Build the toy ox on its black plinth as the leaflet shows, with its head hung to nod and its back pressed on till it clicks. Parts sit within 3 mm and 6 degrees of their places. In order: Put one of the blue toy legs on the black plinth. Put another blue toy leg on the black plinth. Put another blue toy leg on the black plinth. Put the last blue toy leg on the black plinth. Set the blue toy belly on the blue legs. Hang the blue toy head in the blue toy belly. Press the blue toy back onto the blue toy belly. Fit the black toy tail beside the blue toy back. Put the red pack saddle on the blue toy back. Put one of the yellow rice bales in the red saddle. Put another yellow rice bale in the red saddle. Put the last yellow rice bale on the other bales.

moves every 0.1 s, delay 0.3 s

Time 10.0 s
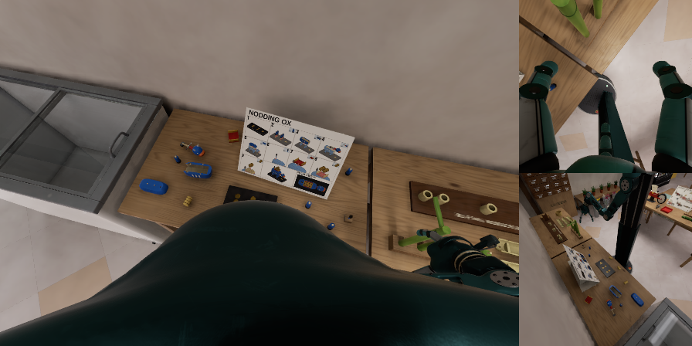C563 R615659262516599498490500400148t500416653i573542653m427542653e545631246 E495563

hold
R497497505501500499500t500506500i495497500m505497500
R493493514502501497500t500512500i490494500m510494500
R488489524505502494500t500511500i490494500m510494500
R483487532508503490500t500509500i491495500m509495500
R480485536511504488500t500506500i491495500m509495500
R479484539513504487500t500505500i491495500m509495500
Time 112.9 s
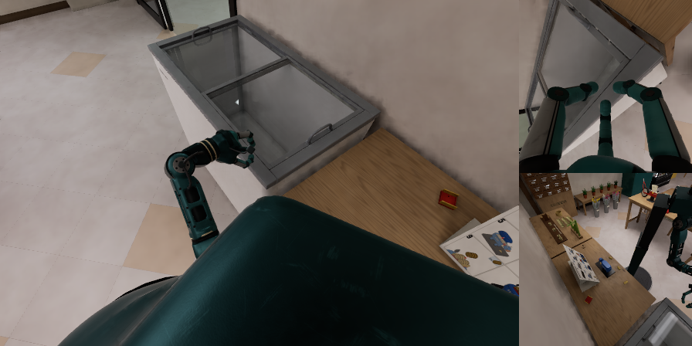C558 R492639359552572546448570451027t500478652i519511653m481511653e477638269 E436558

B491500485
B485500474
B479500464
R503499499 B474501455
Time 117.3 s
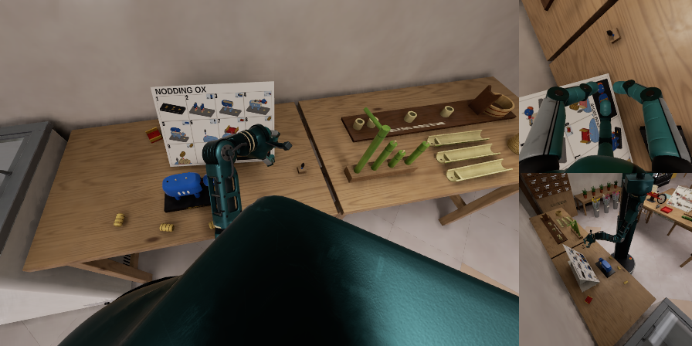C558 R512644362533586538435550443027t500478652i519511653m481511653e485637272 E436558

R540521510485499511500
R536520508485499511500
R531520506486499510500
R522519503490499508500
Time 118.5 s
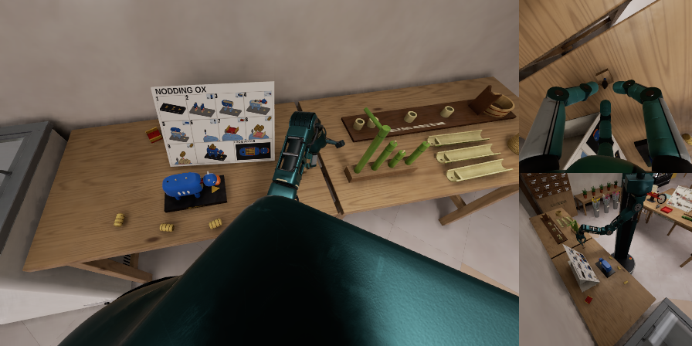C558 R544665368500600500428500431027t500478653i519511653m481511653e510620294 E436558

R499516500t500503500i497498500m503498500
R500516500t500508500i493496500m508496500
R500513500t500502499i498499499m503499499
R500508499t500505498i493496497m507496497
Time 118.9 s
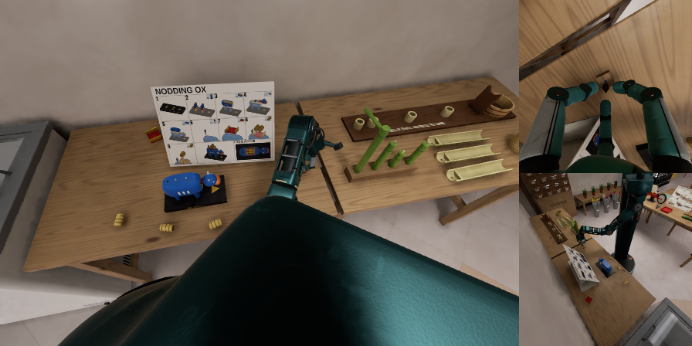C558 R543669368500600500428500431027t500478653i519511653m481511653e510620294 E436558

Rt500504500i496498500m504498500
Rt500503501i497499501
Rt500503501i498499501m502499501
Rt500501499i498499498m502499498
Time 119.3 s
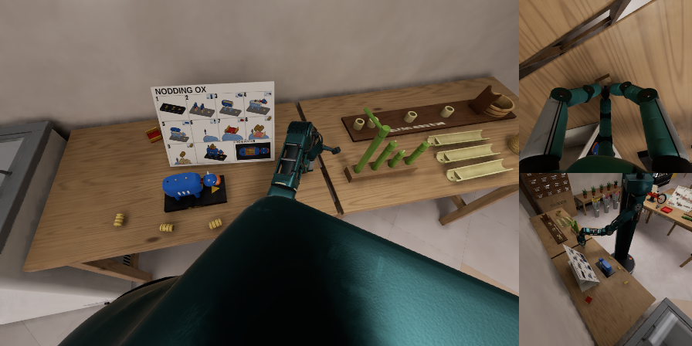C558 R543674368500600500428500431014t500484651i513507651m487507651e509621294 E436558

Rt500504497i494496496m506497496
Rt500507496i490494494m510494494
Ri491495495m509495495
R500500500t500506497
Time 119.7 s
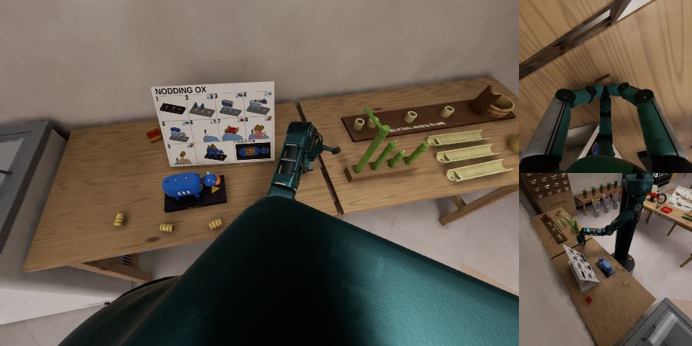C558 R543674368500600500428500431010t500486653i512507652m488507652e509621293 E436558

hold
R500498500
R500490500
R499481500501500500500
R491475497504498499500
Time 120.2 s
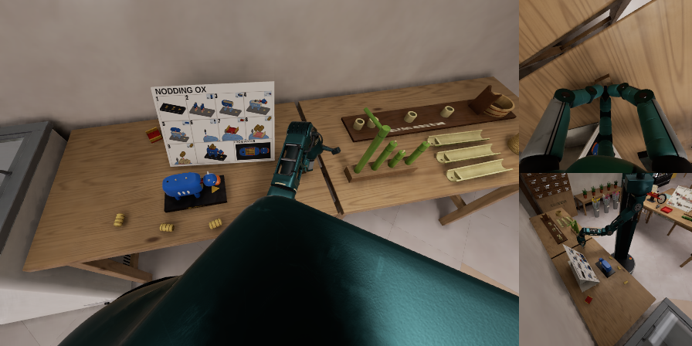C558 R543674368500600500428500431008t500487651i511506651m490506651e509621293 E436558

R480474493508496498500
R468478488512494497500
R459481485515492497500
R454484483516491497500
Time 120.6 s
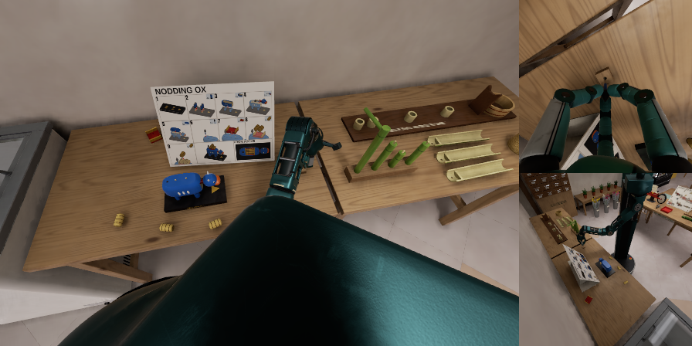C558 R541666367501600504429504430008t500487651i511506651m490506651e508622292 E436558

R451484483515490496500
R450485483513489496500
R449485483512488497500
R449485483509488498500
